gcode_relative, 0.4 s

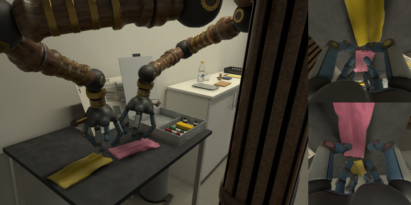R 435 46 99, 5 18 -98, -55 82 12, 71, tips 0 -45 178, 45 0 179, 0 46 178, -45 0 179. L 461 211 99, 0 -17 -99, 81 58 -10, 52, tips 0 37 177, 33 0 176, 0 -34 176, -33 0 176. Base. Camera -205 799 560, 56 -78 -30, -80 -60 6

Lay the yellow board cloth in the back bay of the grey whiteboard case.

T1 G91 G1 X9.0 Y88.3 Z1.5 A-1.3 B-0.6 C5.6 S52.1
T1 M100 (thumb) 0.0 6.6 -3.0
T1 M100 (index) -14.5 0.0 -5.0
T1 M100 (middle) 0.0 -9.2 -3.9
T1 M100 (ring) 11.5 0.0 -5.0
T2 G91 G1 X-6.6 Y89.1 Z-1.8 A-0.1 B-1.2 C6.2 S61.9
T2 M100 (thumb) 0.0 7.8 4.1
T2 M100 (index) 13.5 0.0 5.3
T2 M100 (middle) 0.0 -12.5 5.3
T2 M100 (ring) -13.5 0.0 5.3
